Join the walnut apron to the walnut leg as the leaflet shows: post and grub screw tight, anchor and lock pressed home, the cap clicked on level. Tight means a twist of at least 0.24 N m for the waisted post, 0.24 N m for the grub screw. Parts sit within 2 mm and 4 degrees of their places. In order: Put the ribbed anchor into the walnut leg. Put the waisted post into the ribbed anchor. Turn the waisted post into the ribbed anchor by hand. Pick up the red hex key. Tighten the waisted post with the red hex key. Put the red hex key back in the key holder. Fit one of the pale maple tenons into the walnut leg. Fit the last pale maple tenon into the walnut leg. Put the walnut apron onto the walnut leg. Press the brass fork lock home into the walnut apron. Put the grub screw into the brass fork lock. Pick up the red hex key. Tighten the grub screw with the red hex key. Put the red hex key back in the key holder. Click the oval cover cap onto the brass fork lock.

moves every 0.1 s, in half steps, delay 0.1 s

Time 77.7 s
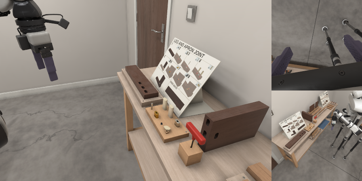C531 R428551372500600500567500426110e353531340

hold
B505501500
B517505500
B530508500
B535509500
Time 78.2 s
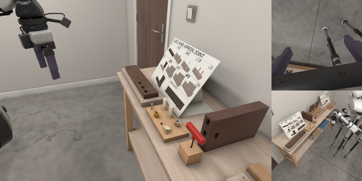C531 R431550377500600500567500426110e356531346

B529507500
hold
hold
hold
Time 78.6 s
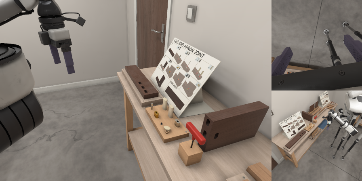C531 R436551384499600500567500426110e361531352

hold
hold
hold
hold
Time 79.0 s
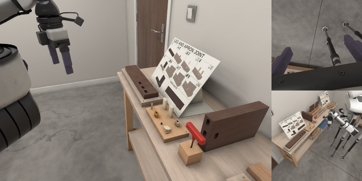C531 R435551384499600500567500426110e361531352

R511502500500496500460e502486501
R526508499500492500460e507468503
R550514498500486500460e516434504
R572518497500478500460e527414513
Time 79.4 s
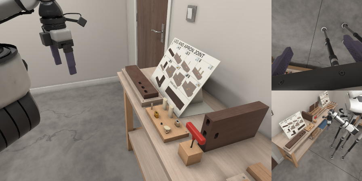C531 R441552384499600500571500430093e362524352

R591524496501472498460e545422534
R604528497501468498460e561446560
R608528496499466497473e573470577
R610528497499466497500
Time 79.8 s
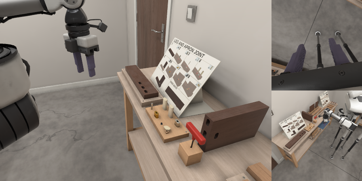C531 R458557383499600500583501445043e370513359

R610528497501466498500
R609528495501466498500e595498577
R611528495501466498500e597510576
R610530497499466497500e603510567
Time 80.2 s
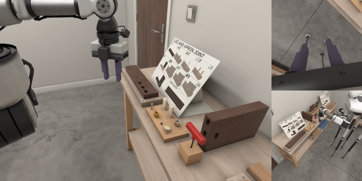C531 R480563383500600500594500467037e388508375

R610528497501466498500e605502555
R609530495501466498500e608522554
R608532496501466498500e612534549
R608534496499468497500
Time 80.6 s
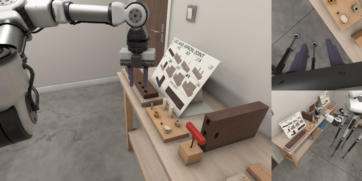C531 R506570383500600500600500494037e416512391

R607538496498470499500
R605544495500472500500
R602550496501474498500
R598552497501476498500
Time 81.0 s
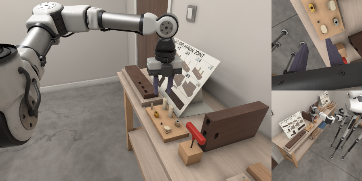C531 R527579382501600499599500514037e438515395

R589550498501478498500
R578544498500482500500
R556532498501486498500
R535520498501492498500
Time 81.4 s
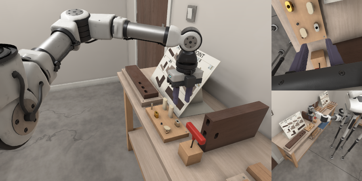C531 R543588382501600499596499528037e454520395

hold
R504502501
hold
hold
R499510502
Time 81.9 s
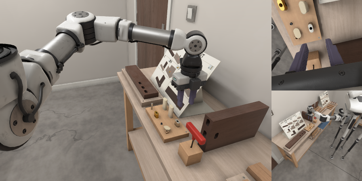C531 R545589382501600500596499529037e456521394

R497522503500498500500
R492540503
R488554504
R485564505
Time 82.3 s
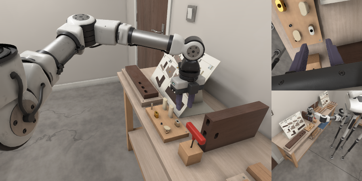C531 R544596383501600500595499530037e455524395

R485566505499498502500
R488562504
R492556503
R495544502
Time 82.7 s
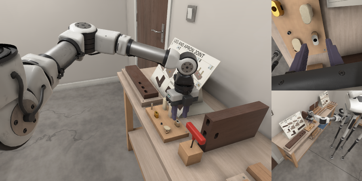C531 R541608384500600499595500531037e455529396

R499530502
R500514500
hold
hold
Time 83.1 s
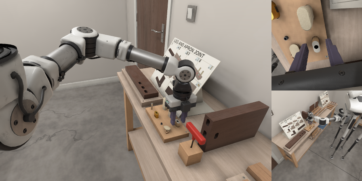C531 R541613384501600499595500531037e455533396

hold
R500500500
R500500500500500500462
hold
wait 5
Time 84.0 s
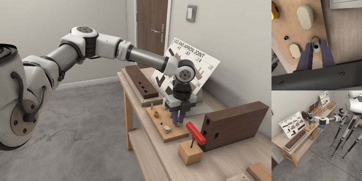C531 R541613384500600499595500531013e455533397

hold
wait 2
R500490500
R500474500
R500448500
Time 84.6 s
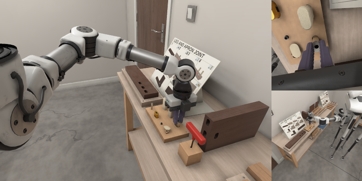C531 R541611384501600500595500531013e454531396

R499428502
R497418507
R490424515
R478444536
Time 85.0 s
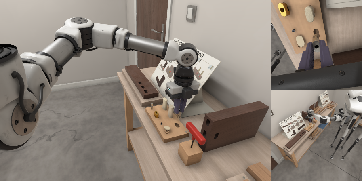C531 R541597385501600500595499530013e453526396

R465468557
R454486576
R445496588
R441500593
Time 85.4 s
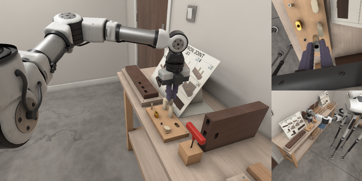C531 R531591400501600499595500531013e441522396

R443500594502500501500
R445502593
R450506592
R455512590
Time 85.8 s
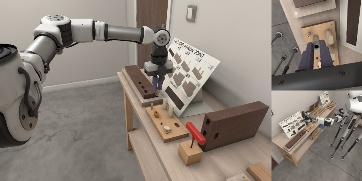C531 R520591417500600500595500530013e434523396

R460514588
R465518585
R469520582
R472522579
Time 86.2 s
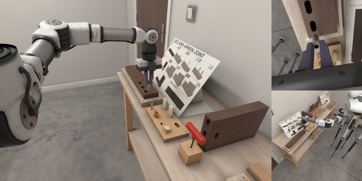C531 R512594435500600500595500530013e431527397

R475520572
R482514553
R489508534
R494504515
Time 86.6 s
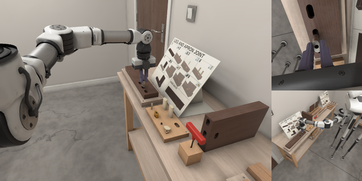C531 R507598449501600500595500530013e433531398

hold
R500500500
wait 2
R500502500
R500504500
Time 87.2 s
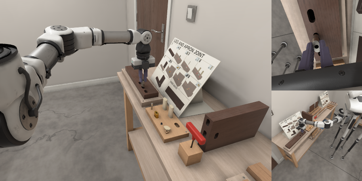C531 R507598449501600500595499530013e433532398

R502508501
R502510501
R500512500
R500512500
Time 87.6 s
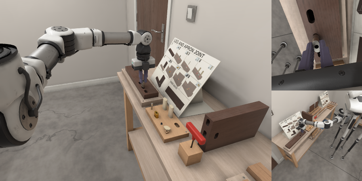C531 R507600449501600500595499531013e434533398

R500512500
R500512500
R500500500
hold
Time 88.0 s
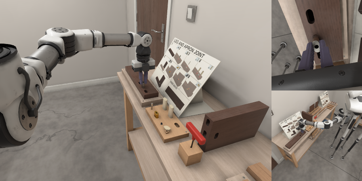C531 R507601449501600500595499530013e434533398

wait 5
R499502502
R499504502
R500508500
R500512500
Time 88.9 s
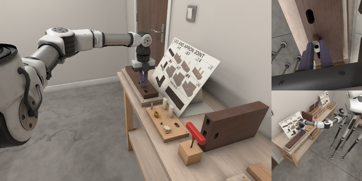C531 R507601449501600500595499531013e434533398

R500516500
R500512500
R500510500
R500510500
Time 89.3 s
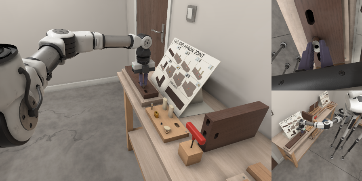C531 R507604449500600500595500531013e434534398

R500512500
R500512500
R500510500
R500508500
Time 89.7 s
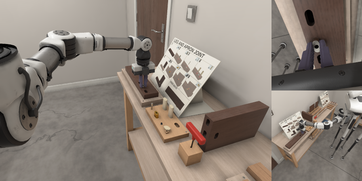C531 R507606449501600500595499531013e434536398

R500508500
R500508500
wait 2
R500514500
R500518500
R500522500
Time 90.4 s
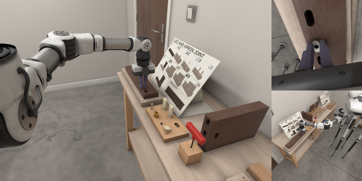C531 R507607449501600500595499531013e434536398

R500526500
R500528500
R500532500
hold
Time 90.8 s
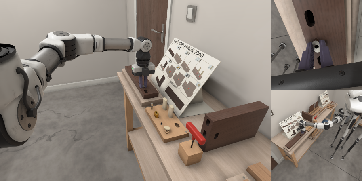C531 R507607449501600500595499531013e434536398

R500530500
R500522500
R500514500
R500508500
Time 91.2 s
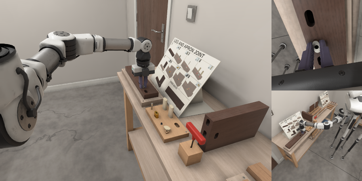C531 R507608449500600500595499530013e434537398

R500504500
hold
R500502500
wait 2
R500502500497500501522
hold
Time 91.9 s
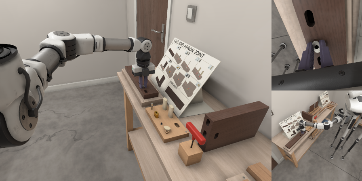C531 R507608449500600500595500530013e434536398

hold
R502504501
hold
hold
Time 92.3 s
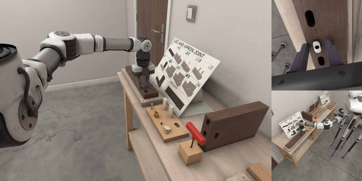C531 R507608449500600500595500531035e435536398

R500498500
R502486501
R501468496
R503448493
R505448476
